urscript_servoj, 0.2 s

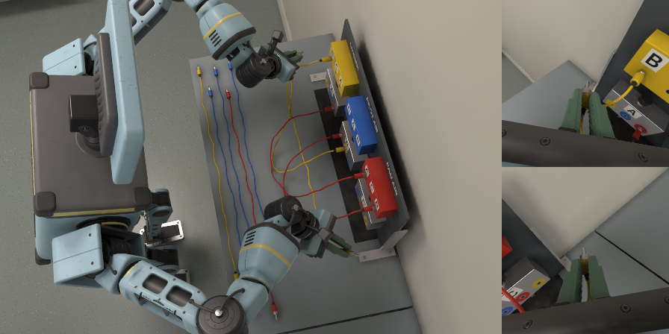R joints 135 43 -121 108 47 -81 -73, 617 -315 207, 68 -44 -59, -55 -84 -1, 11. L joints 137 33 -119 106 54 -86 -70, 614 256 228, 67 46 -59, 56 -83 -1, 11. Torso joints 445. Base. Camera 375 -564 1553, 3 36 -93, 98 -18 -3
servoj([2.3616, 0.7437, -2.1062, 1.8857, 0.8226, -1.4095, -1.2814]) # right
rq_move(230) # right
servoj([2.3943, 0.5815, -2.0781, 1.8474, 0.9383, -1.4972, -1.2293]) # left
rq_move(229) # left
set_torso([0.445])
set_base([0.000, 0.000, 0.0000])

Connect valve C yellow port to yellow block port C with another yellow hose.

servoj([2.3728, 0.7455, -2.1157, 1.9408, 0.7814, -1.3108, -1.3298]) # right
rq_move(254) # right
servoj([2.4733, 0.6214, -2.0590, 1.9257, 0.9568, -1.4297, -1.3302]) # left
rq_move(254) # left
set_torso([0.444])
set_base([0.000, 0.000, 0.0001])
